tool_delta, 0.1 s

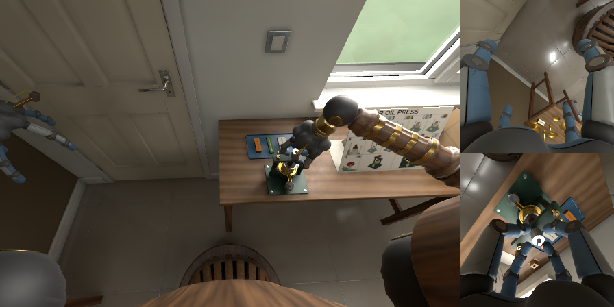R 259 659 424, -11 98 17, -4 -17 98, 43, tips 0 -32 178, 31 0 178, 0 31 178, -31 0 179. L -631 538 365, 0 100 0, 100 0 5, 195, tips 0 110 179, 110 0 179, 0 -110 179, -110 0 179. Base. Camera 854, 0 84 54, 100 0 0

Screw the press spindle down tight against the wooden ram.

R502502498513492501501t500500500i500500500m500500500r500500500 L501500501 B500500500
